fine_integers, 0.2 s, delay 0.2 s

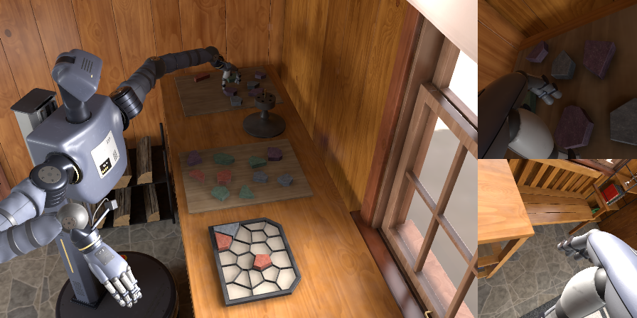R 404 -416 1086, 0 0 -100, 96 -29 0, 96, tips 15 -12 123, 21 106 124, 4 106 125, -13 107 122, -28 104 102. L 225 908 881, 0 0 -100, -47 -88 0, 73, tips 15 -2 125, 24 -91 126, 7 -90 126, -10 -40 66, -22 -39 60. Base. Camera 940 -1029 2143, -25 72 -64, 94 33 0
40392,-41602,108623,25253,18679,30,9600,1495,-1204,12306,2111,10565,12424,395,10633,12532,-1254,10669,12162,-2815,10436,10223,22510,90768,88149,-30482,7579,82,7349,1543,-227,12472,2400,-9127,12581,658,-9025,12558,-961,-4045,6560,-2156,-3936,5966,0,0,0

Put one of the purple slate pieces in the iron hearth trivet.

40404,-41595,108617,25255,18680,27,9600,1492,-1200,12307,2113,10562,12425,393,10631,12533,-1256,10665,12164,-2816,10434,10224,22583,90822,85486,-30469,7436,-31,6313,1549,-688,12471,2399,-8708,12581,657,-8255,12560,-960,-4034,6479,-2114,-3934,5904,0,1,0
